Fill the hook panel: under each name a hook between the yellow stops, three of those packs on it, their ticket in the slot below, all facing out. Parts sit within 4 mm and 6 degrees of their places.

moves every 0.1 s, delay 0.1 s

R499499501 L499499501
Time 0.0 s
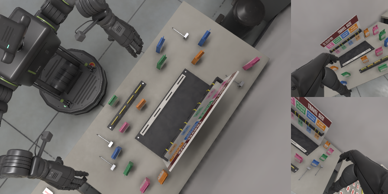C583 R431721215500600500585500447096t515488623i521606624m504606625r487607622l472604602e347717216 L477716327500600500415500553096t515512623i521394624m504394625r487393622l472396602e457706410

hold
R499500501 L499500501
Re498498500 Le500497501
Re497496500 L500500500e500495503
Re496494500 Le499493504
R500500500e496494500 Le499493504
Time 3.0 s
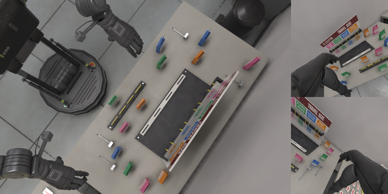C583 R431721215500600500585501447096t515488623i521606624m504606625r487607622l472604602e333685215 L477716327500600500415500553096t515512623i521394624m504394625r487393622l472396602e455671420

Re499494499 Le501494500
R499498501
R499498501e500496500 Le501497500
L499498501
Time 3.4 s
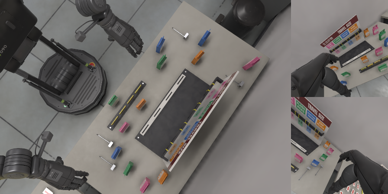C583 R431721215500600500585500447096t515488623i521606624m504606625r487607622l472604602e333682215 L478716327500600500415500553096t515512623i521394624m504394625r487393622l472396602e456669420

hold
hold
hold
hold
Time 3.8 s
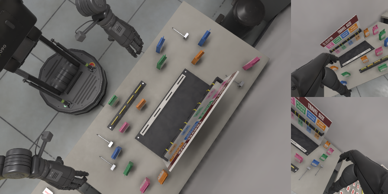C583 R431721215500600500585500447096t515488623i521606624m504606625r487607622l472604602e333682215 L477716327500600500415500553096t515512623i521394624m504394625r487393622l472396602e456669420

hold
Li498500500m500512501r500507501l500501500
Li496500500m500543488r500533498l502518507
Li495500500m501559464r502561474l505549500
Lm502544455r502555453l507563474
Li498500500m502520465r504531452l505544455
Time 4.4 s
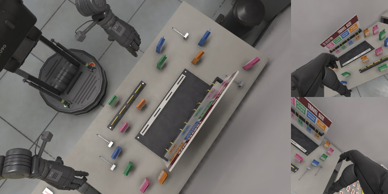C583 R431721215500600500585500447096t515488623i521606624m504606625r487607622l472604602e333682215 L478716327500600500415500553082t515512623i517394624m504437613r486429618l473417609e456668420

Lr502506471l503515461
Lm500502493r500501488l500500480
Lm500501495r500500494l501500494
R499494500 Ll501500496
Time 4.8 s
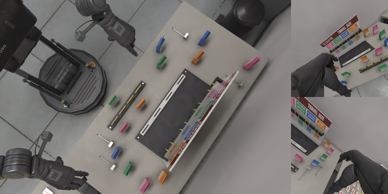C583 R431721215500600500585500447096t515488623i521606624m504606625r487607622l472604602e333682215 L477716327500600500415500553072t515512623i516395624m506456578r490459569l478461564e456668420

R497485497
R496476495
R496470493
R496471493
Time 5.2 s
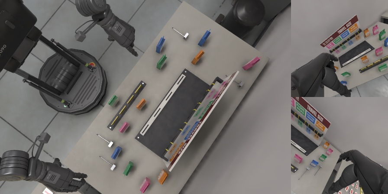C583 R431716213500600500585500447096t515488623i521606624m504606625r487607622l472604602e332680215 L478716327500600500415500553072t515512623i516395624m506457574r490460566l479461560e456668420

R497478495
R498487498
R499493500
hold
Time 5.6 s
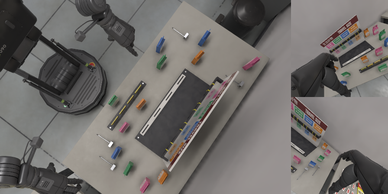C583 R430707211500600500585500447096t515488623i521606624m504606625r487607622l472604602e332677215 L477716327500600500415500553072t515512623i516395624m506457574r490460566l479461560e456668420

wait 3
R498499501
R498498501
hold
hold
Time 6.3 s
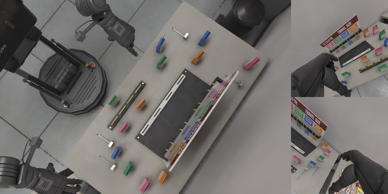C583 R430707211500600500585500447096t515488623i521606624m504606625r487607622l472604602e332677215 L477716327500600500415500553072t515512623i516395624m506457574r490460566l479461560e456668420

hold
R499499501 B501501500
B505505499
B511510499
B517516498
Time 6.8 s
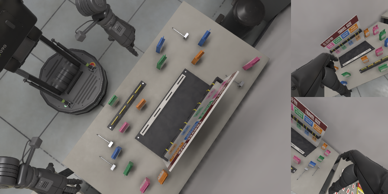C583 R430706211500600500585500447096t515488623i521606624m504606625r487607622l472604602e333677216 L478716327500600500415500553072t515512623i516395624m506457574r490460566l479461560e457668420

B522522497
B528527496
B533532496
B538536496
